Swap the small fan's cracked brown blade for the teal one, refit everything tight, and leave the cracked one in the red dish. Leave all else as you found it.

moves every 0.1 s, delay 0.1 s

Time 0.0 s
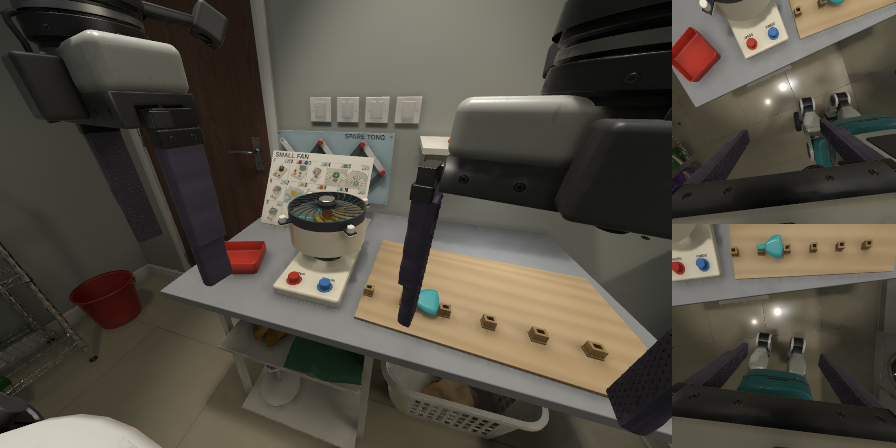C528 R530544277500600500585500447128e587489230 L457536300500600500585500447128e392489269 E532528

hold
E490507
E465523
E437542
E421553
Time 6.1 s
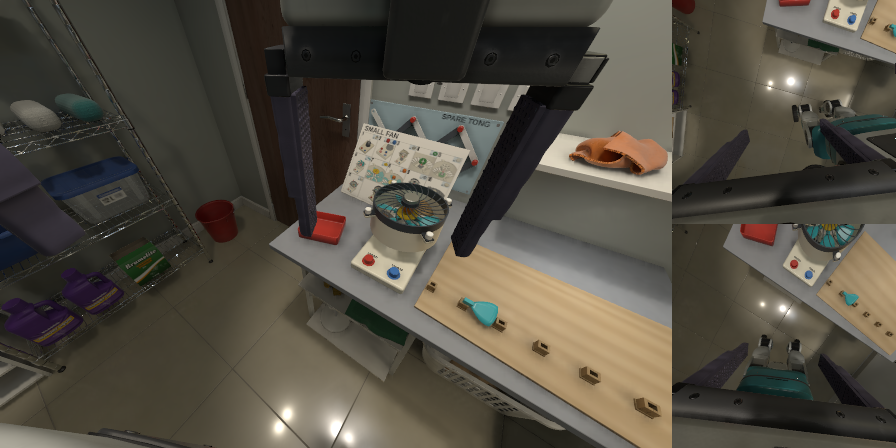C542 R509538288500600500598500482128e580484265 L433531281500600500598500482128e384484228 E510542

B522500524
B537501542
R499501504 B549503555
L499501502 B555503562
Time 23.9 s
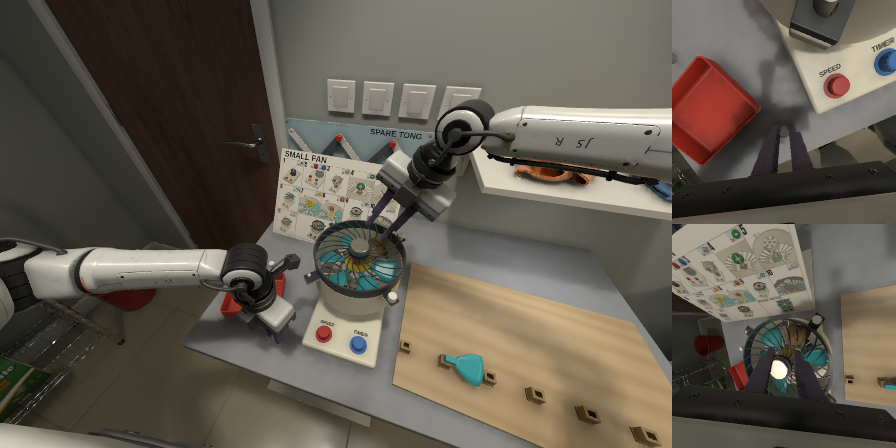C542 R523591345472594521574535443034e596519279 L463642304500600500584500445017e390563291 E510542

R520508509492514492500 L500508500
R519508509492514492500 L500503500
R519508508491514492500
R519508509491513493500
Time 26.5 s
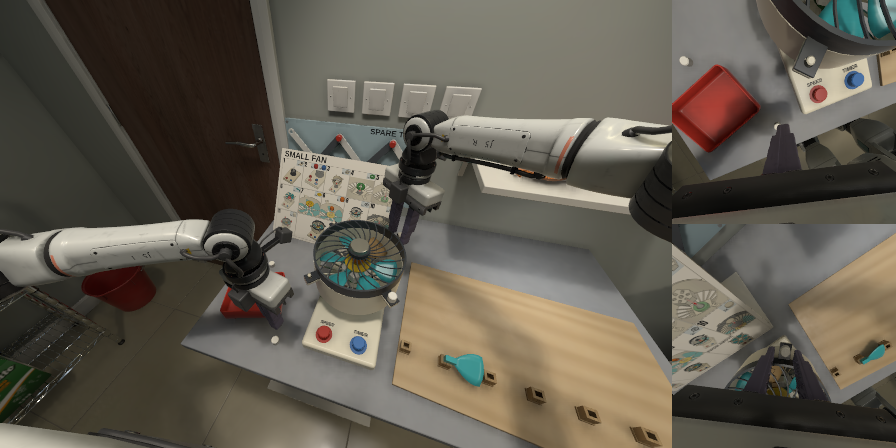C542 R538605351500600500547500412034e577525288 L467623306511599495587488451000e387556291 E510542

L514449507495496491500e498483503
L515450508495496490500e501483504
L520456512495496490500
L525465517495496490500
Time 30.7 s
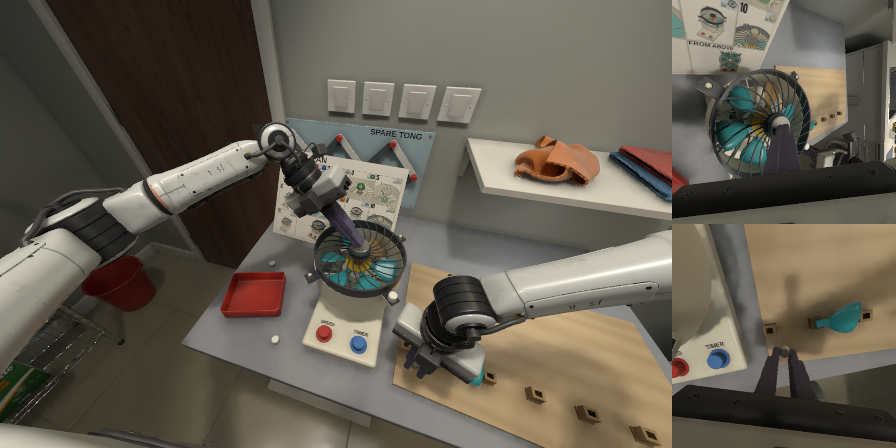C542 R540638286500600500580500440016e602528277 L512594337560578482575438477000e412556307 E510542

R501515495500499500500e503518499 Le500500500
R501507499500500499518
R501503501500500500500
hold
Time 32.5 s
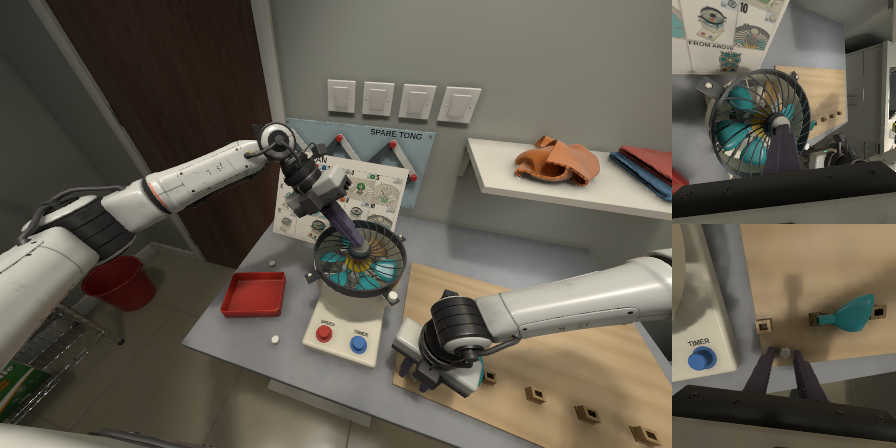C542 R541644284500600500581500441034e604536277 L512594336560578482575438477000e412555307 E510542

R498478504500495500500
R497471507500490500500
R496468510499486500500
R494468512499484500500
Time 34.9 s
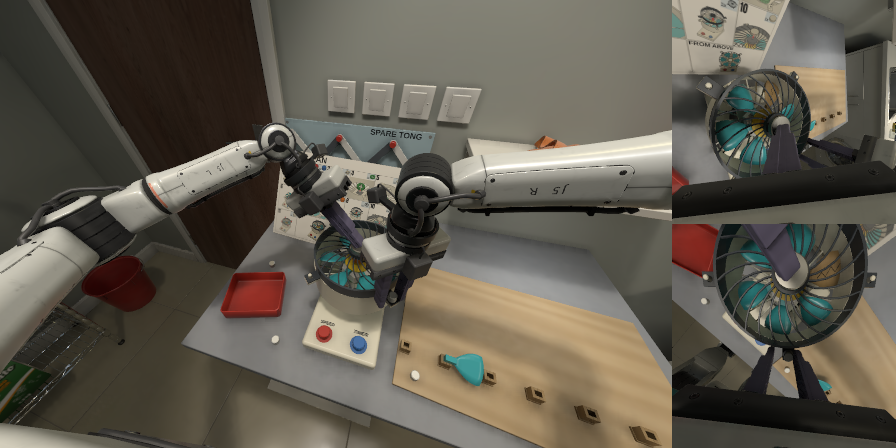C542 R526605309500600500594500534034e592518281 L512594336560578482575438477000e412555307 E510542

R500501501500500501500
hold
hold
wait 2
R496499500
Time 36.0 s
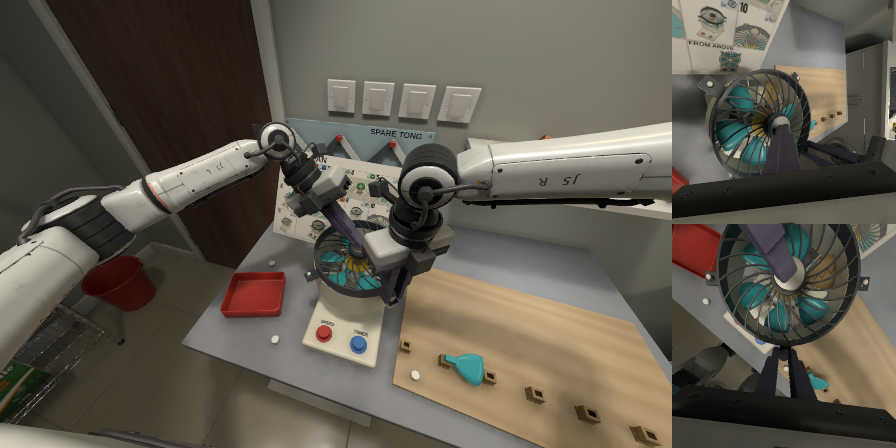C542 R526601309500600500594500534016e592515280 L512594337560578482575438477000e412555307 E510542

R524474502500505500500 L502508499
R534476503499507500500 L502504499
R540489503499508500500 L500494499500500502500
R543504503500509500500e527503479 L497485498501502503540
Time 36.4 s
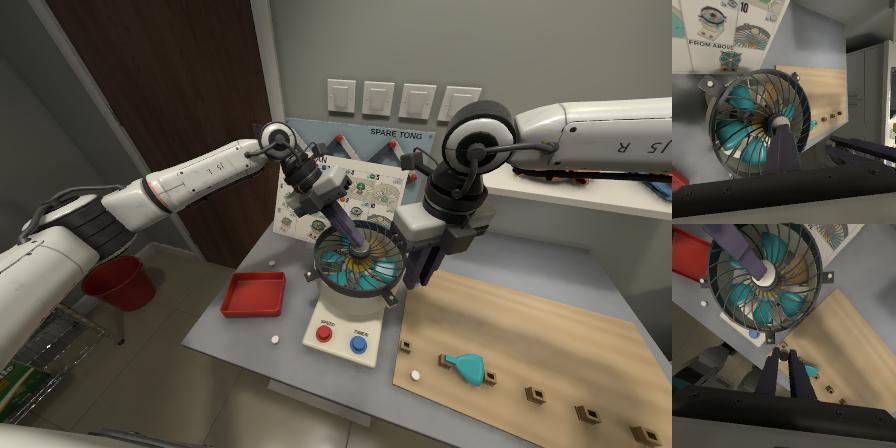C542 R538590310499600500596501526016e600511273 L512594336559579482575438477000e412555307 E510542

R544518502500509499500 L488479497503505506540
R544526502500509499500 L476481496503507509540
R544531503500509499500 L465491495504509511540
R544532503500509500500 L457501493505510512500
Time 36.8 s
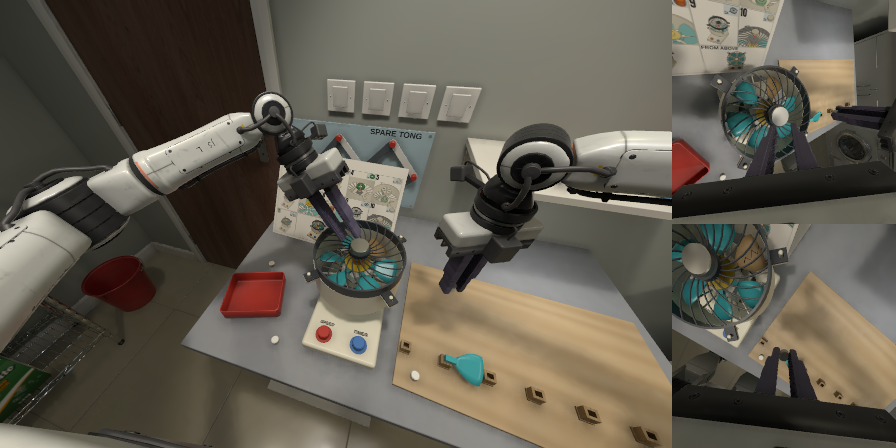C542 R557599310500600500599500513016e612516264 L505586335549585481579448469036e412549308 E510542

R545531502500509500500 L453506492506511513500
R545530502500509499500e516513482 L451507492506511513500
R544531503501509499500e513512484 L451508493507511512500
R544531503501508500500e512514485 L451508494507511512500
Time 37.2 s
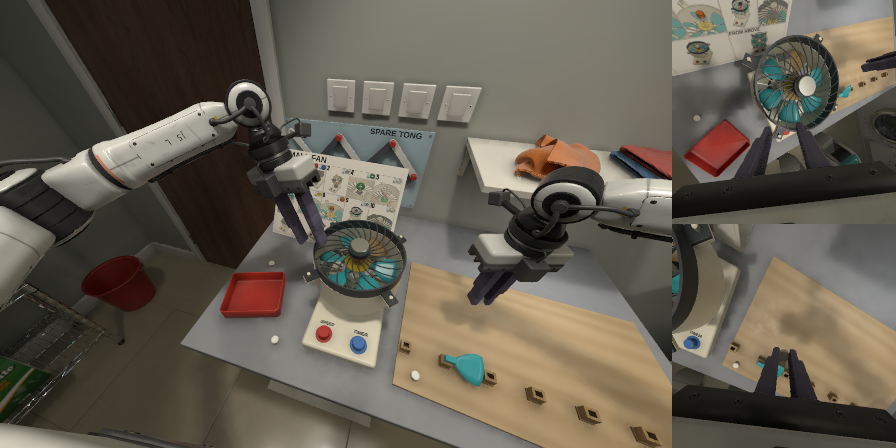C542 R577612312500600500600500499016e621523256 L484588331529594483581467451044e404544305 E510542

R544530503500508500500 L452508494507511512500
R544531502500509499500 L453507493508510512500
R544531502500509499500 L454506494508510511500
R544530503501509500500 L457505495508510510500
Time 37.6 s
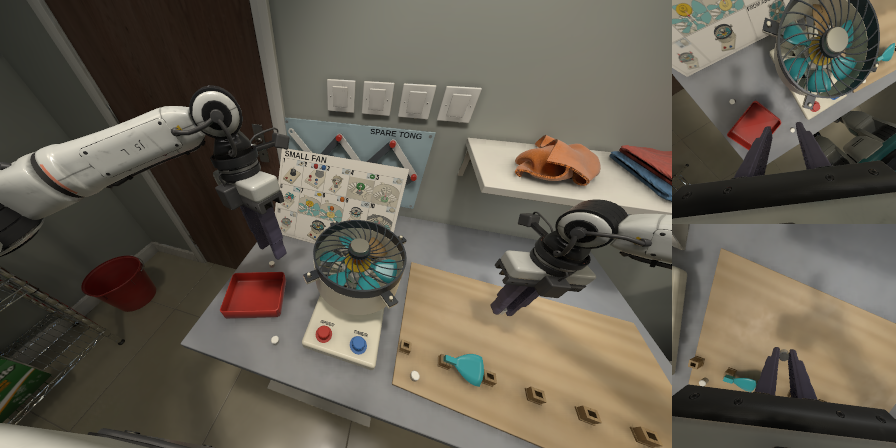C542 R596626312500600499599500486016e625530250 L463591328510599492576488436044e394543299 E510542

R543530503501509500500 L468504496506507507500
R540529502500508499500 L481503498503504504500
R531525502500506499500 L491502500501502502500
R520520502501504499500
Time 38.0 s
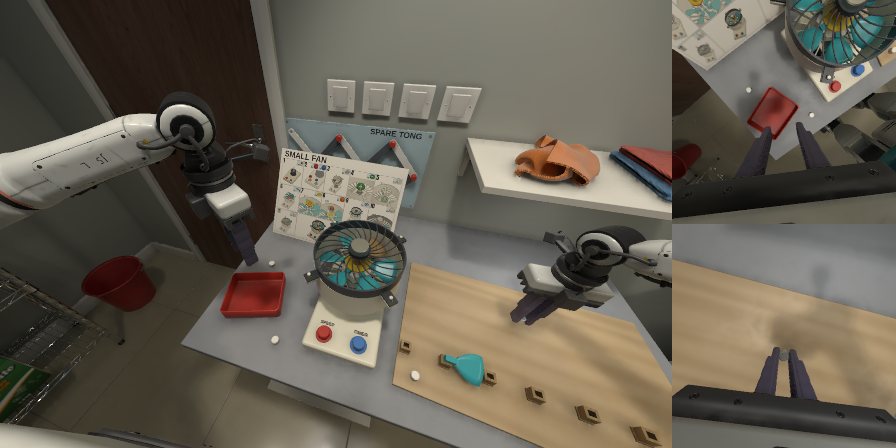C542 R614639313499600499596500473016e627537248 L451593327501600500570499428044e386542292 E510542

R510513501 L500500499500500501500
R503507500500500500517
R500503500
hold
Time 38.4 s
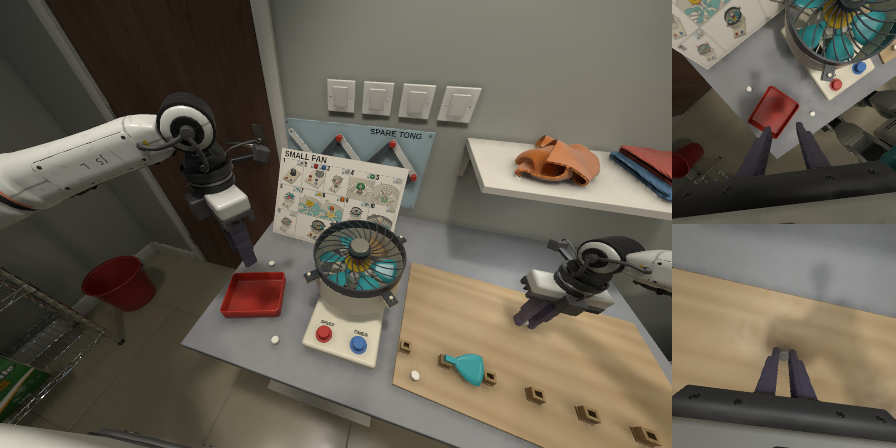C542 R618644314500600500596500471016e627540249 L450593327500600500569500428044e386542293 E510542

hold
hold
hold
hold
hold
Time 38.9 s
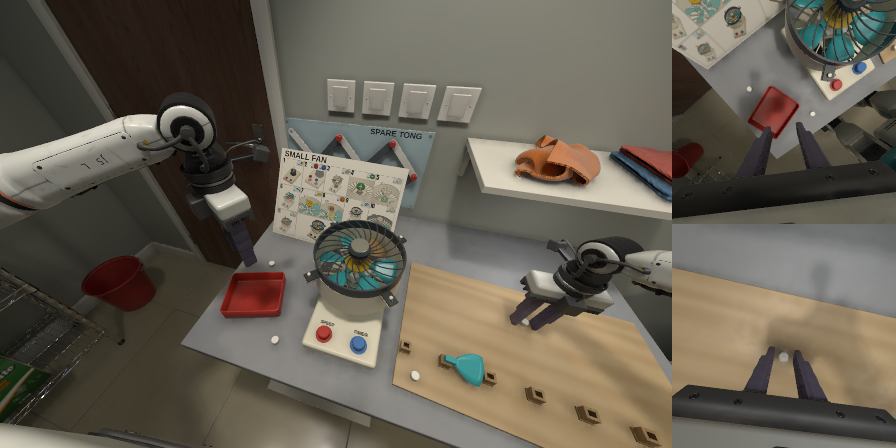C542 R618644314500600500596500471033e627540249 L450593327500600500569500428044e386542292 E510542

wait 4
R499500500
hold
hold
hold
R499494500
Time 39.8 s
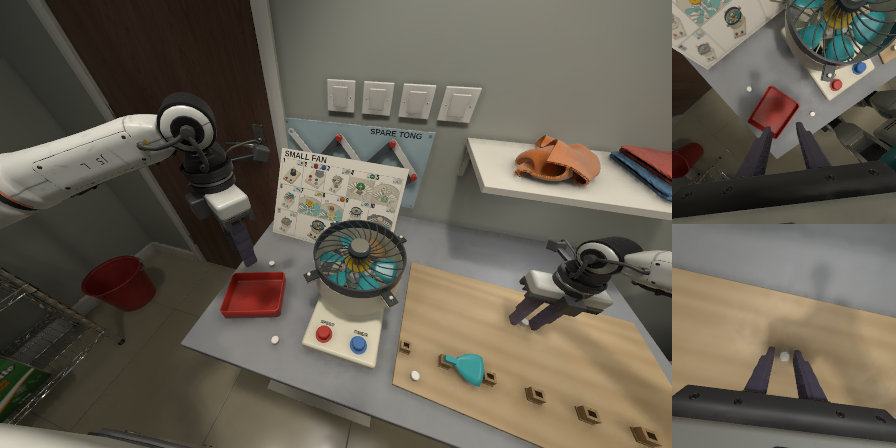C542 R618644314500600500596500471033e627540249 L450593327500600500569500428044e386542292 E510542

R497486500500500500536e502491498
R489476502e500486499
R479470504
R469467506
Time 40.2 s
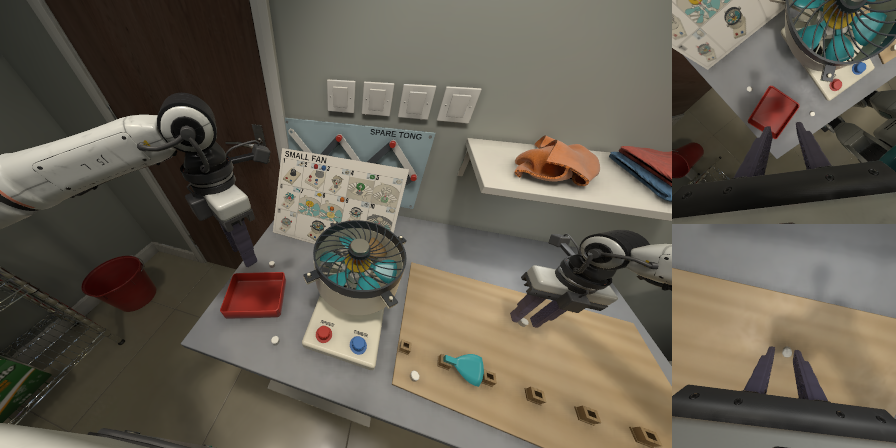C542 R616638314500600500596500471033e627537248 L450593327500600500569500428044e386542292 E510542

R463466508
R461466509
R460466509
R460466508
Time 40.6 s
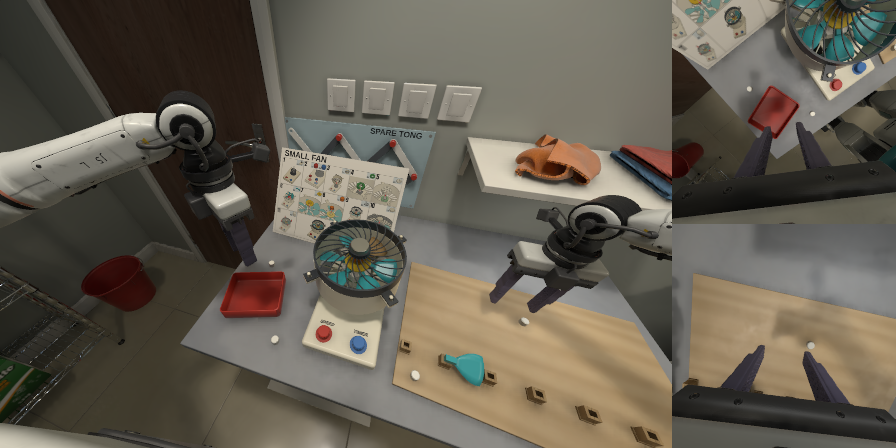C542 R601623317500600500596500471069e625530251 L450592327500600500569500428044e386542293 E510542

R460466509e487482516
R460466509e484480518
R460466508
R460467508
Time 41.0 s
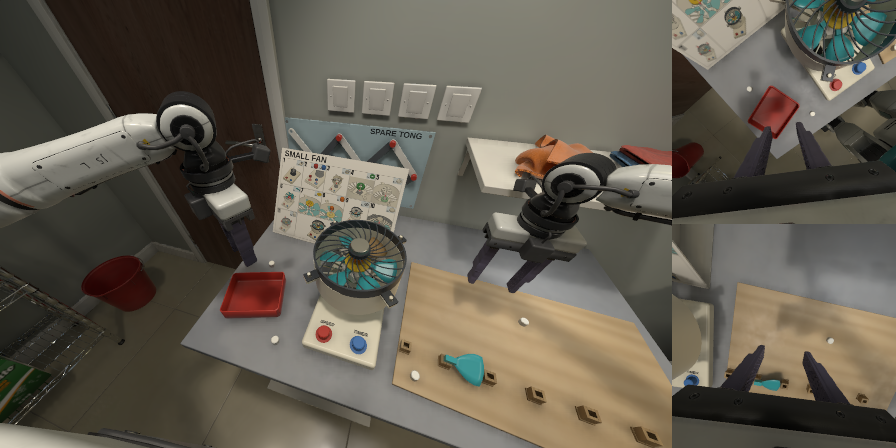C542 R583608321500600500596500471069e619523258 L450593327500600500569500428044e386542292 E510542

R460467509
R460469509
R458473509
R455484510500500500500
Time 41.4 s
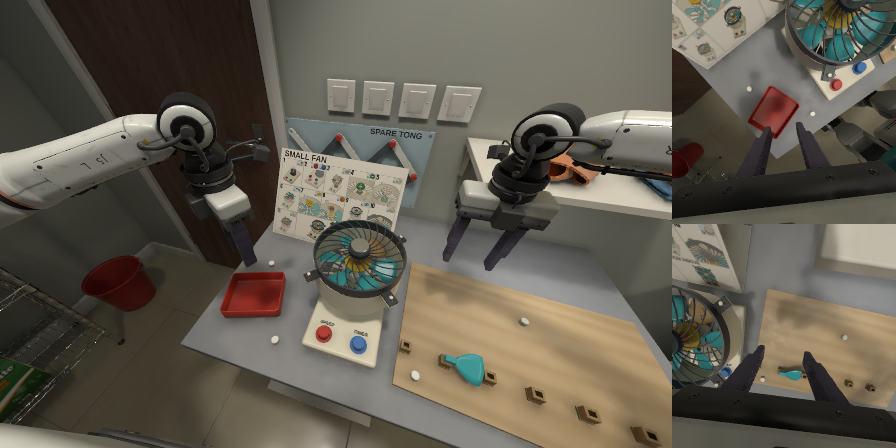C542 R565593325500600500596500471069e610516266 L450593327500600500569500428044e386542292 E510542

R452493511e467492523
R450500511e464494523
R448502511
R448503511
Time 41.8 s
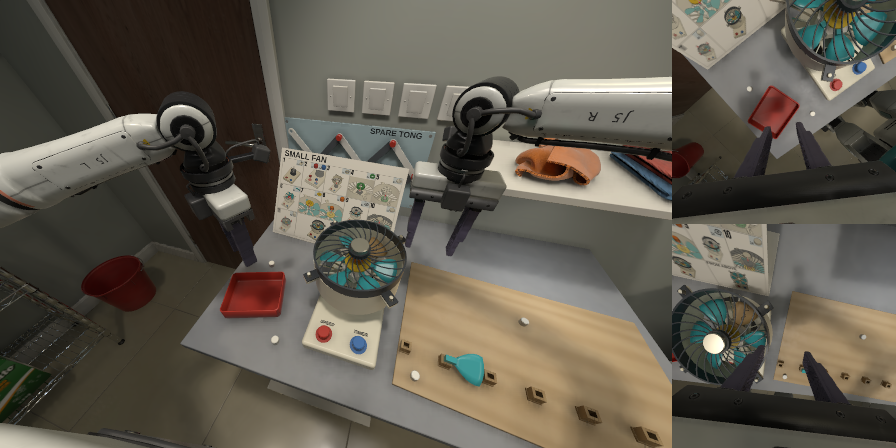C542 R544589329500600500596500471069e596512276 L450593327500600500569500428044e386542292 E510542

R449504511
R450503511
R454503510
R466502507
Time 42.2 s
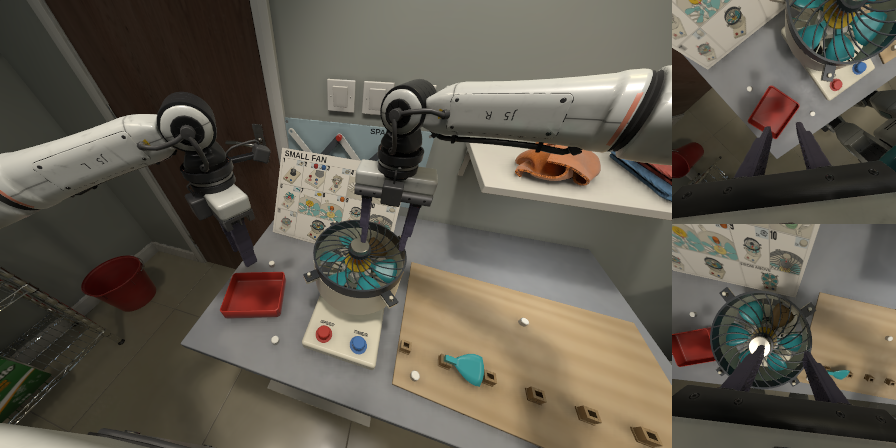C542 R521590334500600499596499471069e577514285 L450593327500600500569500428044e386542292 E510542

R479502504
R490501502
R497500501
hold
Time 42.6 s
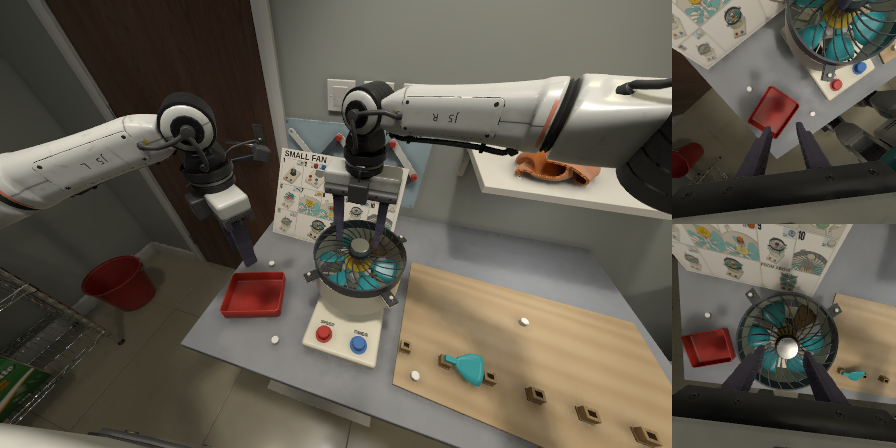C542 R510591336500600500596500471069e567516288 L450593327500600500569500428044e386542292 E510542

hold
hold
R502505499
R503511498e503501500
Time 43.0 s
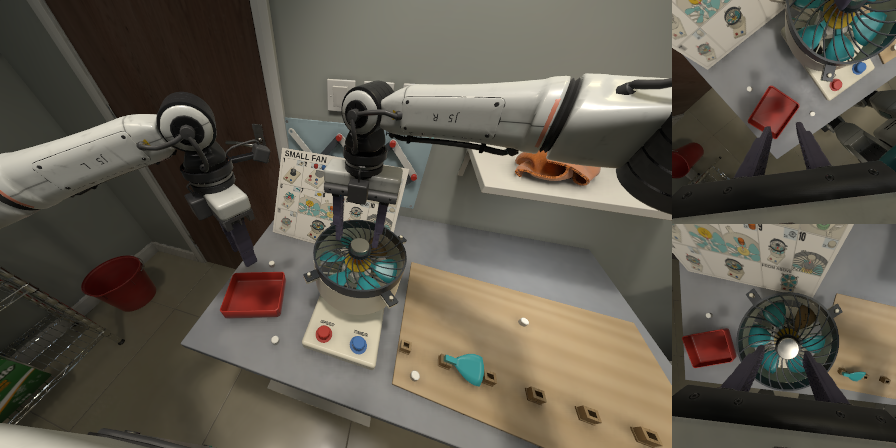C542 R510591336500600500596500471069e567516288 L450593327500600500569500428044e386542292 E510542

R503517497
R502519498
R501515499
R500510500
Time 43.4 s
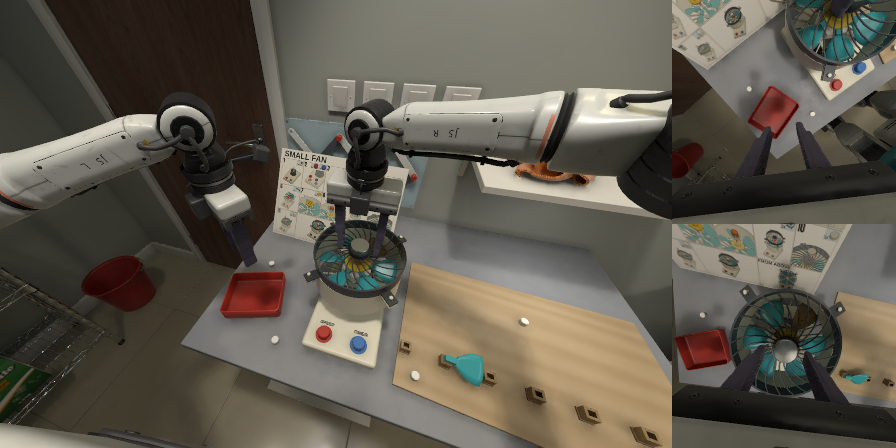C542 R511598336500600500596500471069e569518288 L450593327500600500569500428044e386542292 E510542

hold
R500501500
R500500500500500500460
R500500500500500500460
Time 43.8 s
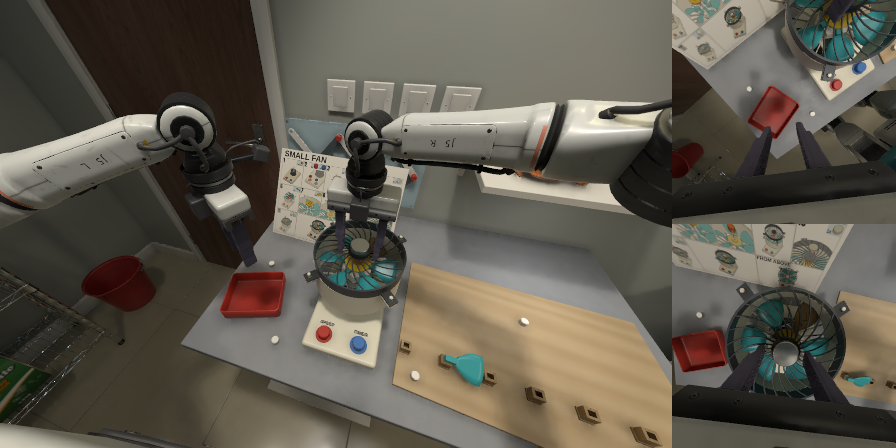C542 R512600335500600500596500471069e569519289 L450593327500600500569500428044e386542292 E510542

R500500500500500500460
R500500500500500500460
R500500500500500500490
R500500500500500500490
R500500500500500500490
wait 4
R500499500
R500496500 L501500501
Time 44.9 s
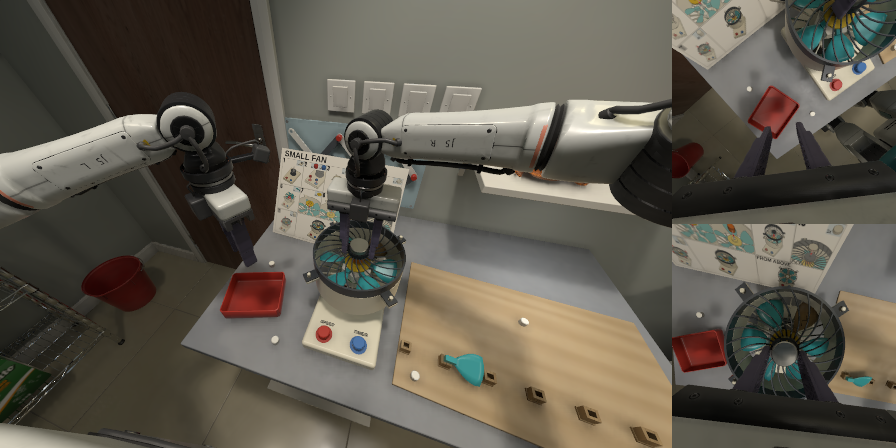C542 R512600335500600500596500471051e569519289 L450593327500600500569500428044e386542292 E510542

R500491500 L507501501
R501487500 L516502502
R506484499 L529504504
R512482498 L541505506e530498523
